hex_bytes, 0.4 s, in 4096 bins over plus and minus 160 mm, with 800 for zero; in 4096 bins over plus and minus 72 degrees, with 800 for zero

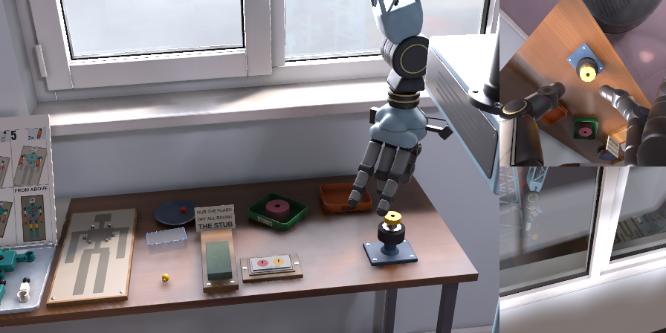R 272 652 1088, 0 100 -1, -61 -1 -79, 54, tips 0 -40 176, 30 122 160, 0 38 178, -30 122 160. Camera 824, -2 48 87, 100 4 0

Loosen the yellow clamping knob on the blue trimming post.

81C8478F17FE7FE924A52800800800800800800800800800800800800
